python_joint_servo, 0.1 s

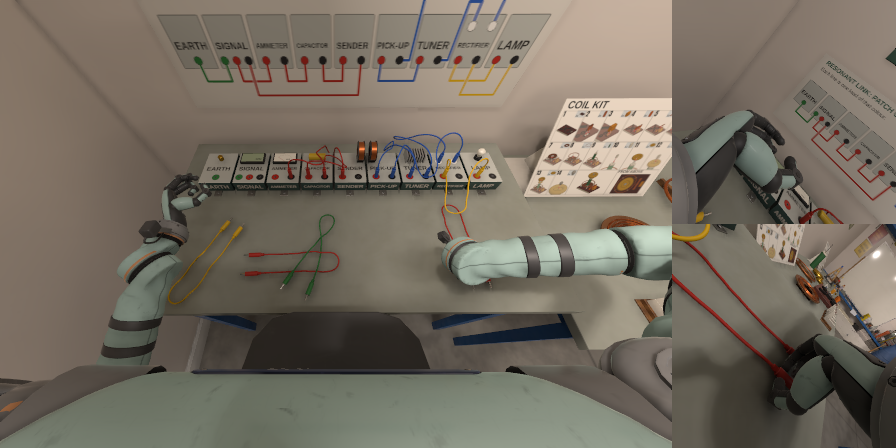R joints 53 71 -94 131 83 -122 -149, 282 -346 -2, 0 0 -100, 10 -100 0, 4, tips 14 27 91, 15 50 92, 5 37 62. L joints -15 24 4 130 15 -23 112, 434 291 199, 76 -65 0, -65 -76 0, 11, tips 15 -23 90, 14 -57 91, 5 -37 62. Torso joints 285. Base. Head 0 55. Camera 105 0 576, 50 0 -87, 0 -100 0
right.servo_j([0.930, 1.239, -1.644, 2.282, 1.441, -2.127, -2.605])
right.gripper.move(0.004)
right.move_thumb(0.014, 0.027, 0.091)
right.move_index(0.015, 0.050, 0.092)
right.move_middle(0.005, 0.037, 0.062)
left.servo_j([-0.255, 0.419, 0.069, 2.278, 0.266, -0.409, 1.953])
left.gripper.move(0.011)
left.move_thumb(0.015, -0.023, 0.090)
left.move_index(0.014, -0.057, 0.091)
left.move_middle(0.005, -0.037, 0.062)
torso.move(0.285)
base.move(0.000, 0.000, 0.000)
head.move(0.001, 0.962)

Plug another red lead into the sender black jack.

right.servo_j([0.929, 1.238, -1.644, 2.280, 1.440, -2.126, -2.606])
right.gripper.move(0.000)
right.move_thumb(0.014, 0.029, 0.091)
right.move_index(0.015, 0.047, 0.091)
right.move_middle(0.005, 0.037, 0.063)
left.gripper.move(0.012)
left.move_thumb(0.014, -0.023, 0.090)
head.move(0.000, 0.960)
